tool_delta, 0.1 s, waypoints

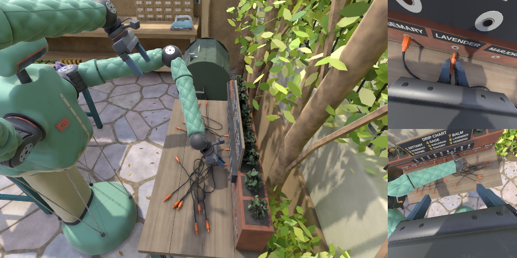R -198 380 770, 50 87 -4, -8 0 -100, 110. L 144 907 703, 61 79 -5, -8 0 -100, 13. Base. Camera 1761, -1 68 73, 100 1 0

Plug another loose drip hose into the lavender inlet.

R500500501501500499500 L512499509500499500488 B500499500
